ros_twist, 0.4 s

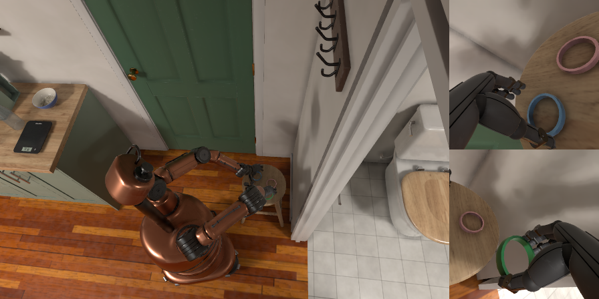R 524 -117 631, 1 0 -100, 98 -18 1, 59, tips 13 5 105, 17 77 105, 3 77 105, -11 72 102. L 601 62 495, 0 -2 -100, -100 0 0, 80, tips 13 7 104, 18 -86 105, 3 -86 105, -11 -86 102. Camera 96 -536 2317, 22 43 -88, 78 -62 -10

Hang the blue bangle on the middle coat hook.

right_twist: {linear: {x: 0.000, y: -0.001, z: 0.001}, angular: {x: 0.00, y: 0.00, z: 0.00}}
right_gripper: {position: 0.044}
right_thumb: {thumb_x: 0.000, thumb_y: 0.000, thumb_z: 0.000}
right_index: {index_x: 0.000, index_y: 0.000, index_z: 0.000}
right_middle: {middle_x: 0.000, middle_y: 0.000, middle_z: 0.000}
right_ring: {ring_x: 0.000, ring_y: 0.000, ring_z: 0.000}
left_twist: {linear: {x: 0.001, y: -0.002, z: -0.018}, angular: {x: 0.00, y: 0.00, z: 0.00}}
left_gripper: {position: 0.080}
left_thumb: {thumb_x: 0.000, thumb_y: 0.000, thumb_z: 0.000}
left_index: {index_x: 0.000, index_y: 0.000, index_z: 0.000}
left_middle: {middle_x: 0.000, middle_y: 0.000, middle_z: 0.000}
left_ring: {ring_x: 0.000, ring_y: 0.000, ring_z: 0.000}
